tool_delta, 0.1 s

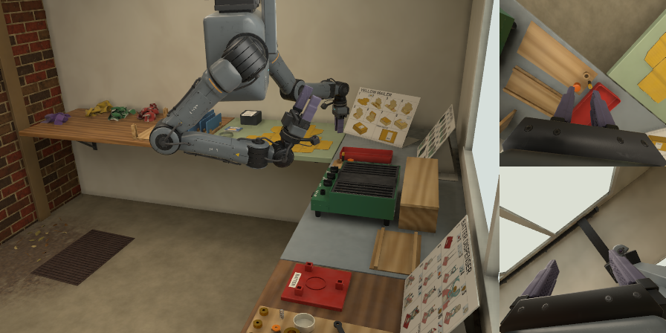R 169 334 1363, 45 -89 -2, -10 -7 99, 94. L 421 736 2251, 0 100 -1, -13 0 99, 32. Base. Camera 932, -2 38 93, 100 5 0

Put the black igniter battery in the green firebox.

R500500500500500500500 L494515498500500496500 B500500500
